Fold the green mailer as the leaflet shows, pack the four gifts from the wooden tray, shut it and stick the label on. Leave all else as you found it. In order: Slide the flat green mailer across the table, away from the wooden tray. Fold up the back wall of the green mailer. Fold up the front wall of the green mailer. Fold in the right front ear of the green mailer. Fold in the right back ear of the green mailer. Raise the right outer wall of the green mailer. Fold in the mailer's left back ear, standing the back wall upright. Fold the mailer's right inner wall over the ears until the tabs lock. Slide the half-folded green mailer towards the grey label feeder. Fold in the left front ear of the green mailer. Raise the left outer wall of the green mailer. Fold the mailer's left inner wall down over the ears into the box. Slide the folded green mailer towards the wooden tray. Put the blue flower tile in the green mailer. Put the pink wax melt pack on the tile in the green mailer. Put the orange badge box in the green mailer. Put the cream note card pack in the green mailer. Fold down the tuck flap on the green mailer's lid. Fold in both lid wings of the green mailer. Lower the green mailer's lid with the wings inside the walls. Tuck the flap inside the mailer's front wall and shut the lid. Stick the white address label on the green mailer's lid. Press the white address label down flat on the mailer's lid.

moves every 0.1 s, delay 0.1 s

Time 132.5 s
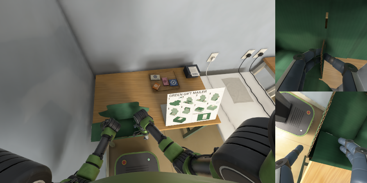C559 R504742308482598509441482578096t500443646i512553647m488558646e553656253 L449744323509593534401512493000t500512640i512498644m488500643e440655229

R507502507503477501500t500504500i500495500m500499500
R505503507503477502500t500505500i500495500
R504503507503476502500i500495500
R503503507503476503500t500504500i500495500
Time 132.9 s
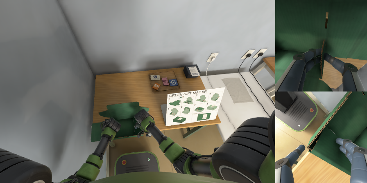C559 R507743310478597507422478559087t500448646i512547647m488557646e554656252 L449744323509593534401512493000t500512640i512498644m488500643e439655229

R503502506503477503500t500505500i500495500
R502502506502477503500i500499500
R502501506501477502500t500505500
R501501506501476501500t500505500
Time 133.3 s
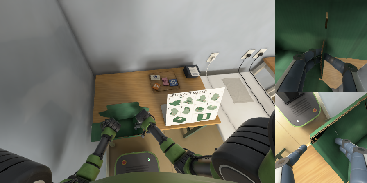C559 R507743313472596502409473531080t500454646i512545647m488557646e554656251 L449744323509593534401512493000t500512640i512498644m488500643e439655229

R500501506501476500500t500505500i500499500
R499501505501476500500t500505500i500499500
R499501505500477500500t500505500i500499500
R498501504500481501500t500505500
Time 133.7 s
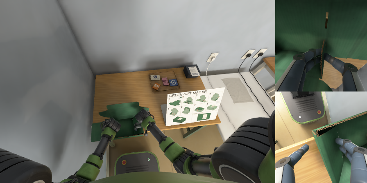C559 R508744314472596496404472508076t500459646i512546646m488557646e553656252 L449744323509593534401512493000t500512640i512498644m488500643e439655229

R498501503500485501500t500505500i500499500
R497501502500491502500t500505500
R497501501500496502500t500505500
R497501500500499503500t500505500i500499500
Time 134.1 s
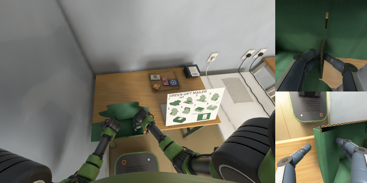C559 R507744315471595490405470489069t500465646i512546646m488557646e553656253 L449744323509593534401512493000t500512640i512498644m488500643e439655229

R497501499501500503500t500505499
R497501499502501503500t500505499 L499509496498500500500
R497501499503501503500t500505500 L499507497497500500500
R497502499504501502500t500504500 L499505498496500500500
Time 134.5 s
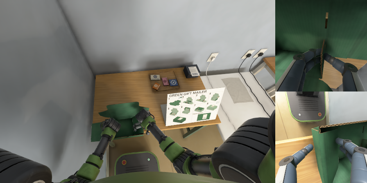C559 R506744315468594491406467489063t500471645i512546646m488557646e553656252 L449744323509594534401512493000t500512640i512498644m488500643e439655229

R497503498504501499500t500504500 L500504498496500499500
R498505497505501494500t500504500 L500502499496500499500
R499506496506501490500t500505499i500495500m500494501 L500501499496500499500
R499507496506501488500i500494500 L499501499
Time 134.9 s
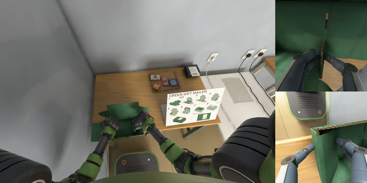C559 R505745314470595496405470488060t500474645i512546646m488557646e554656251 L449744323510595530401513493000t500513641i512498644m488500643e440655230

R500507495506501488500t500504499i500493500m500494501
R500506495506501489500t500505499i500494500m500495500
R501505496506501490500t500506499i500494500m500495500
R502505496505501491500t500507498i500494500m500495500
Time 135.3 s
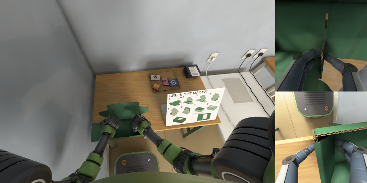C559 R506747313483599504402484488051t500478645i512541646m488550647e553656252 L449744322510595529401513492000t500513641i512498644m488500644e440655231

R503504496505501492500t500508498i500493500m500495500
R504504496505500494500t500508498i500492500m500494500
R504503496505500495500t500508499i500492500m500494500
R503503497504500496500t500508498i500491499m500494499
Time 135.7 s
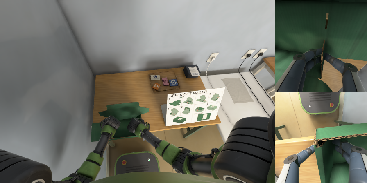C559 R507748313492599510401493487039t500484643i512536646m488544647e553656253 L449744322510595529401513493000t500513641i512498644m488499644e440655231

R502502497t500508498i500490499m500493499
R501502498t500509498i500489498m500493499
R502501499t500509498i500489498m500493499
Rt500510498i500489498m500493500
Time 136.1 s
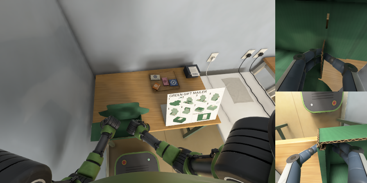C559 R508749312495599512401496488027t500489642i512530646m488536646e553656253 L449744323510595529401513493000t500513641i512498644m488500644e440655231

Rt500510497i500488498m500494500
R500501500499500504500t500511496i500486497m500494499
R500501500499500508500t500512496i500483497m500494499
R501500500499500511500t500513495i500482496m500494499
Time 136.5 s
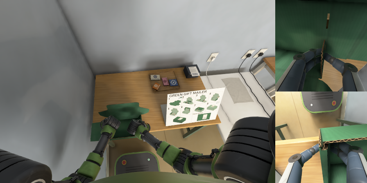C559 R508749312493599512401494488021t500492643i512530646m488530646e553656253 L449744323510595529401513492000t500513641i512498644m488500644e440655231

R501499500499500512500t500513495m500493499
R501499500499500512500t500514494i500481494m500492498
R500499500499500511500t500514494i500480494m500492498
R499499500499500508500t500515494i500480494m500492498
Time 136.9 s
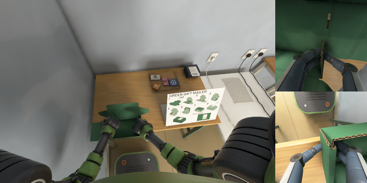C559 R509749312480597510403481488013t500496642i512526646m488527645e557656249 L449744323510595529401513492000t500513641i512498645m488500644e440655231

Rt500514494i500481494m500492498
R498498501t500515494i500481494m500491498
Rt500515493i500481493m500491498
Rt500516493i500481493m500491498 Lt500482491i500519489m500514492
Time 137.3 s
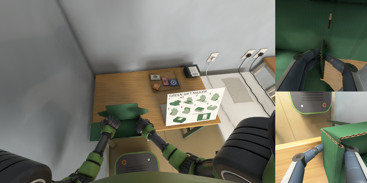C559 R509749312475596509404476489004t500500642i512520646m488522644e558655247 L449744323510595529401513492000t500513641i512497645m488501643e440655231

Rt500517491i500480492m500491497
Rm500490497 L501500499499500500500t500491496i500510495m500507496
Rt500514493i500482493m500492498 L501498500497500500500t500500501i500501500m500501500
Rt500512494i500483493m500494498 L501497500496501500500t500501500i500499500m500499500
Rt500510495i500484494m500495498 Lt500502500i500497500m500497500
Rt500509495i500485494m500495498 Lt500503500i500497499m500496500
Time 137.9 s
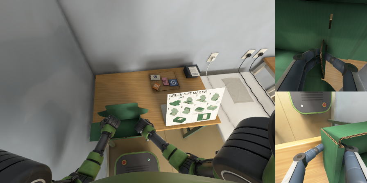C559 R509749312475596509404476489004t500501643i512521646m488522645e558655247 L449743323510596527401513492000t500515642i512496646m488500644e441655232

Rt500508496m500496498 Lt500508501i500489500m500488501
Rt500508497i500486495m500496499 Lt500512503i500485501m500483503
Rt500507497 Lt500514503m500484502
Lt500512503m500489502
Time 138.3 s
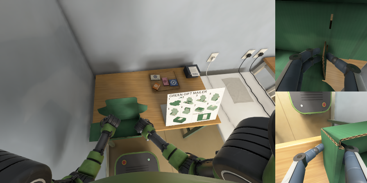C559 R508748312475596509404476489005t500500643i512521646m488523645e558655247 L449743322510596525401513492017t500523643i512487646m488490645e441655232

L500500500t500509502
hold
Rt500506497m500496499 Lt500502501i500499500
Lt500499500m500499500
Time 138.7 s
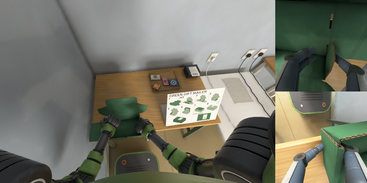C559 R508748312475596509404476489005t500500643i512521646m488523645e558655247 L449743323510596525401513492039t500535646i512480646m488480646e441655232

Lt500497500
Lt500496500
Lt500495499
hold
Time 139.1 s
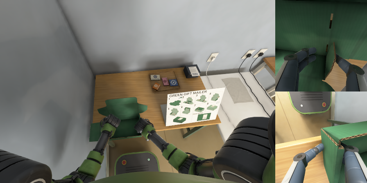C559 R508748312475596509404476489005t500500643i512521646m488523645e558655247 L449743323510596525401513492039t500534646i512479646m488479646e441655232

Lt500496499
L500499498t500496499
R500499498 L500498498
Lt500497500
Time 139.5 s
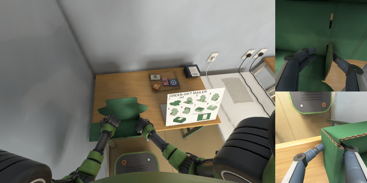C559 R508748312475596509404476489005t500500643i512521646m488523645e558655247 L449743323510596525401513492035t500531645i512479646m488479646e441655232

hold
hold
Rt500505498
hold
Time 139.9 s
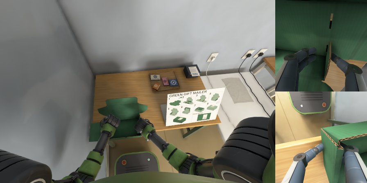C559 R508748312475596509404476489005t500500644i512521646m488523645e559655246 L449743322510596525401513492033t500529646i512479646m488479646e441655232

hold
Rt500507498i500484494m500495499
hold
Lt500500499
Lt500500499
Lt500501500
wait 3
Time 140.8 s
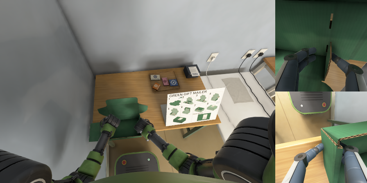C559 R508748312475596509404476489005t500500644i512521646m488523645e559655246 L449743322510596525401513492034t500530645i512479646m488479646e441655232

Lt500499500
hold
hold
hold
Lt500498500
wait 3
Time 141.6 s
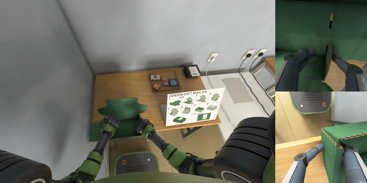C559 R508748312475596509404476489005t500500644i512521646m488523645e559655247 L449743322510596525401513492034t500530646i512479646m488479646e441655232

hold
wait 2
L500485498501499499500
L500471497501499497500
Rm500496498 L500461494504498491500
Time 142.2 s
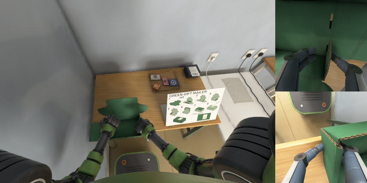C559 R508748312475596509404476489005t500500644i512521646m488523645e559655246 L449742322510596525401513492033t500529646i512479646m488479646e441655231

Ri500485494 L502463491505497485500t500500499
Rt500506497m500497499 L509469491505498481500
Ri500486495 L518476495502499479500
L528482501499501478500
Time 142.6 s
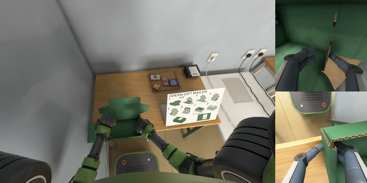C559 R508748312475596509404476489005t500500645i512520646m488523645e559655246 L450730320523593530404527490034t500530645i512479646m488479646e440654222

Ri500487495m500498499 L535488504496503478500t500499500
R500500500 L542492507495504478500t500499501
L546495507495505478500
L550501508496504480500
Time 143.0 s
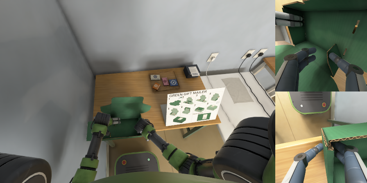C559 R508748312475596509404476489005t500499645i512520646m488522645e559655247 L461725321546585527414550491034t500530645i512479646m488479646e441654223

L553507507497503483500t500499500
L556513507498502485500t500498500
L556516506499502487500t500496500
L556518505500502488500t500494500
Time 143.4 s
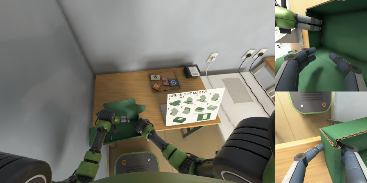C559 R508748312475596509404476488005t500500644i512520646m488524645e559655247 L479726324564574522426566492033t500529646i512479646m488479646e441655230

L552518505500501489500t500494500
L538520503500501492500
L520521501t500498500
L506519500
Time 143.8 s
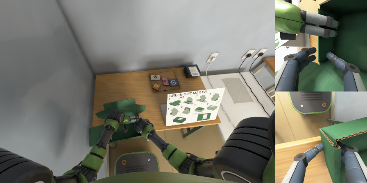C559 R508748312475596509404476488005t500500644i512520646m488524645e558655246 L497732326573565520435575493027t500523646i512479646m488479646e442656238

L499516498
L496512498
L495512498
L494514498i500505500
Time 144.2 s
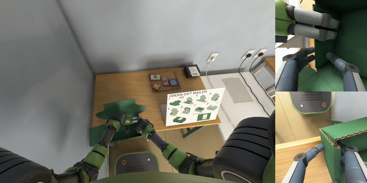C559 R508749312475596509404476488005t500500644i512520646m488524645e558655247 L498738326575564520436577494030t500522646i512474647m488476647e443656240

L494514498i500509499m500507499
L494512497i500512498m500510499
Li500515497m500512498
Ri500490496m500492498 Li500512497m500504499
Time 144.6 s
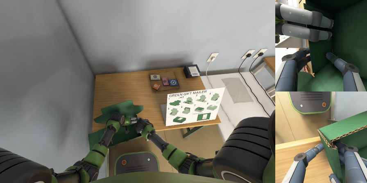C559 R508749312475596510404476488006t500500644i512519646m488525645e558655247 L497741326575564520436577494032t500522646i512472648m488474647e443656242

L498501498500500500500i500512497m500501500
Li500512497m500499500
Li500512497
Li500512497
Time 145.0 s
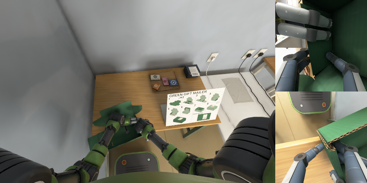C559 R508748312475596509404476488006t500500644i512519646m488527646e558655247 L497742327574564520436577493027t500522646i512476647m488480647e443656242

Rt500504498i500492497m500496499 L498502497i500512497m500499500
Rt500503499i500493498m500497500 L497503497i500512497
Rt500502499i500494498 L497505497i500512497
Ri500495499m500497500 L496505497i500511497
Rt500501500i500495499m500496499 L497505497
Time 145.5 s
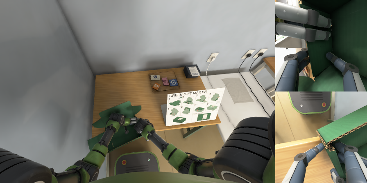C559 R508749312475596509404476488007t500500645i512520646m488528646e558655247 L496742326574564520436577493026t500522646i512479647m488479647e443656242

Ri500496499 L497504497
hold
hold
Ri500496499 Li500512497
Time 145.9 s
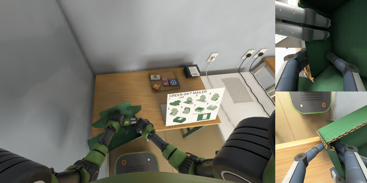C559 R508749312475596509404476488008t500499645i512520647m488529646e558655247 L496743327575564520436577493027t500522646i512478647m488479647e443656242

hold
Rm500496499 Lt500501499
hold
Li500513496
Ri500496499
Ri500497499m500497499
Rt500501500i500499500m500499500 L497504497t500499501
R500500499501499501500t500499500i500501500m500501500 L496506497t500501501i500508499m500501500
Rt500497500i500502500m500502500 L496507497t500497499i500505499m500503499
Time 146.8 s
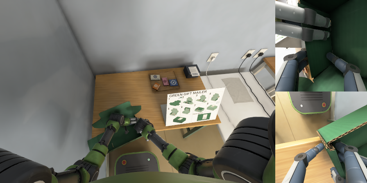C559 R508749312475596509404476488009t500500645i512521647m488529646e558655247 L496743327575563520436577493027t500523645i512478646m488479647e443656243

Rt500496500i500503500m500503500 L496507497i500505499
R500499500500500500500t500495500i500504500m500504500 Lt500499500i500505500m500499500
Rt500485500i500507499m500507500 L497505497t500501501
Rt500482500i500505499 Li500509499
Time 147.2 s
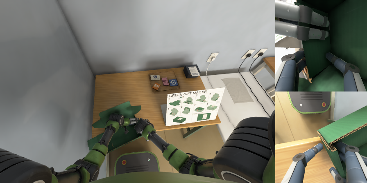C559 R508749312474596510404475487015t500496645i512524647m488533647e559655246 L495744327575563520437577493028t500521644i512473647m488479646e443656243

R499500499i500501500m500502500 Lt500501501i500511498
Ri500497500m500498500 Li500513498
Ri500494500m500495500 Li500515497m500502500
Ri500494500m500494500 Li500516497
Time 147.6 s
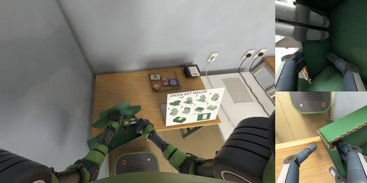C559 R508749312474596510404475487036t500479645i512528647m488537647e559655246 L495745327575563520437577493031t500522646i512471648m488477647e444656243

Rm500493500 Li500517497m500503500
Ri500497500m500493500 Li500518497
Ri500497500m500493500 Li500518496
Rm500493500 Li500519496
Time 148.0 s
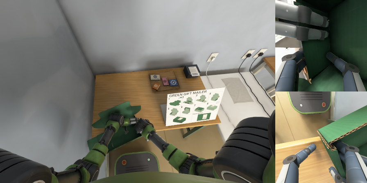C559 R508749312474596510404475487031t500478645i512523647m488530647e558655247 L495745327575563520437577493030t500523646i512473647m488478647e443656243

R499492498499500500500m500493499 Li500520496
R498477496498501499500i500498499m500492499 Li500520495
R496464495497501499500i500498499 Li500521495
R495456494496501499500i500500499m500493498 Lt500500499
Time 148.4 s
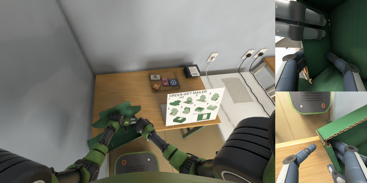C559 R507745311474596509404475488029t500478645i512521647m488527647e559655246 L496745327575563520437577493029t500523646i512474647m488479647e444656243

R496460494496501504500i500501500m500494498 Li500522494
R500471494497500511500 Lt500499499i500522494
R505484495498500517500 Li500523494
R508493496499501522500m500501501
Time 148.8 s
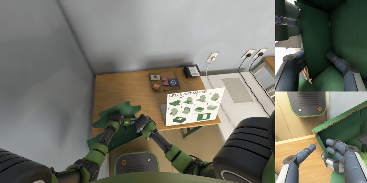C559 R506733310471595505405471490026t500478645i512521646m488521646e562655243 L496744327575563520437577493029t500524645i512475647m488479647e443656243

R509501497500501523500m500500501 Lt500498500i500523494
R509506497500501522500 Li500523494
R508510498500501517500 Lm500500499
R505512499 Lt500497500i500524494m500499500
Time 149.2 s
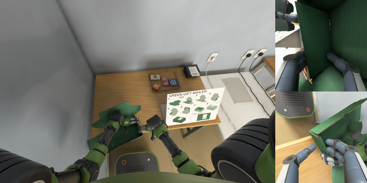C559 R509733309445584504417446491026t500478645i512521646m488521646e564653233 L495744327574563521436577493028t500523646i512477647m488480647e443656244

R503512500 Li500524493
R502511500
R503509500 Lt500497499
R503510500 Li500525493
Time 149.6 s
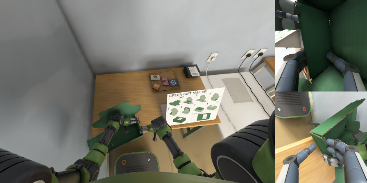C559 R510736309440580505420440491029t500478645i512523647m488524647e563652231 L495744327574564521436577493029t500523646i512477647m488479647e443656244

R503510500i500497500m500495500
Ri500495500m500493500 Li500525492
Ri500492499m500490499 Lt500496499
Ri500490498m500488499 Li500525492
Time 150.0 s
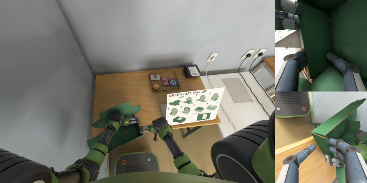C559 R511737309439579505421439491034t500478645i512528648m488529647e562652230 L495744328574564521436577493028t500523646i512477647m488479647e443656244

Ri500489498m500486498
Ri500487497m500484498 Li500525492
Ri500486497m500483498
Ri500485497m500482497 Li500526492
Ri500485497m500481497 Lt500496499
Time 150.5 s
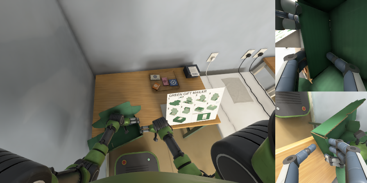C559 R511736309438579505421439491032t500478645i512527648m488528648e562652230 L496744328574564521436577493028t500523646i512477646m488479647e443656244

R500508500499500497500i500484496m500480496
Ri500484496m500479496
Ri500483495m500478495
R500507499i500483495m500478495 Lt500496499
R498500499i500482495m500477494
R496491499498500496500i500482495m500476494 Lt500495499
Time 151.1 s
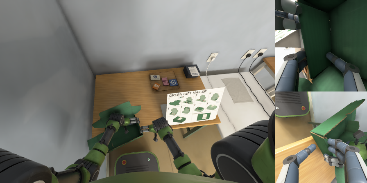C559 R511736309438578506422439490030t500478645i512525647m488526648e562652230 L496744328574564521436577493028t500523645i512478646m488479647e444656245

R494487500498500491500 Li500527491
R493486501499500485500m500481494
R490489502500500480500i500494498m500498499 Lt500496499
R488492502501499477500i500507502m500513503
